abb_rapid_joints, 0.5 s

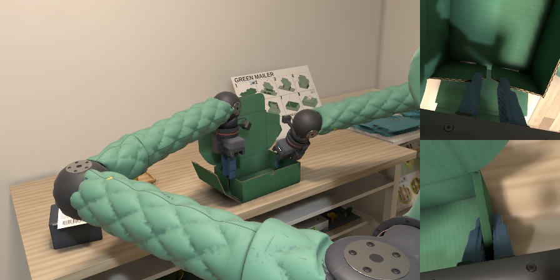R joints 107 51 -109 120 -119 67 -105, 785 -200 38, 59 1 -81, 4 -100 1, 9. L joints 94 30 -85 101 94 -95 -19, 757 20 71, 0 0 -100, -100 0 0, 22. Torso joints 465. Base. Camera -190 614 566, 82 -46 -33, -51 -86 -5
T_ROB_R: MoveAbsJ [107.5,50.9,-109.1,120.0,-119.1,67.4,-105.3], vmax, fine, tool0;
T_ROB_R: g_MoveTo 9.3;
T_ROB_L: MoveAbsJ [94.0,30.0,-85.4,101.1,94.3,-95.4,-18.7], vmax, fine, tool0;
T_ROB_L: g_MoveTo 21.6;
Set_torso [464.9];
Set_base [0.0,0.0,0.0];

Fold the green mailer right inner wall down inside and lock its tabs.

T_ROB_R: MoveAbsJ [107.8,51.5,-109.8,120.1,-119.8,66.2,-104.9], vmax, fine, tool0;
T_ROB_R: g_MoveTo 6.0;
T_ROB_L: MoveAbsJ [93.6,30.0,-85.8,101.2,93.8,-95.0,-18.7], vmax, fine, tool0;
T_ROB_L: g_MoveTo 23.2;
Set_torso [463.6];
Set_base [0.0,0.1,0.1];
